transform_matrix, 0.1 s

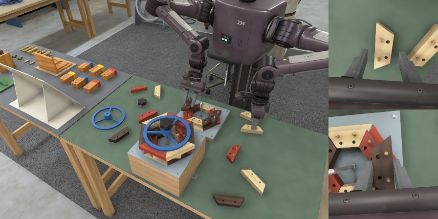R 428 -12 74, 39 11 -91, 27 -96 0, 32. L 311 274 53, 0 0 -100, -84 -55 0, 52. Base. Camera 1103 593 822, -49 -58 -65, -73 68 -5
right matrix: 0.879 0.269 0.393 0.428 0.247 -0.963 0.108 -0.012 0.407 0.002 -0.913 0.074; gripper: 0.032
left matrix: 0.546 -0.838 0.002 0.311 -0.838 -0.546 0.003 0.274 -0.002 -0.003 -1.000 0.053; gripper: 0.052
base: 0.000 0.000 0.000

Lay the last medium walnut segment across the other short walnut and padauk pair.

right matrix: 0.879 0.269 0.392 0.429 0.247 -0.963 0.107 -0.011 0.407 0.003 -0.913 0.068; gripper: 0.001
left matrix: 0.547 -0.837 0.000 0.310 -0.837 -0.547 0.004 0.274 -0.003 -0.002 -1.000 0.029
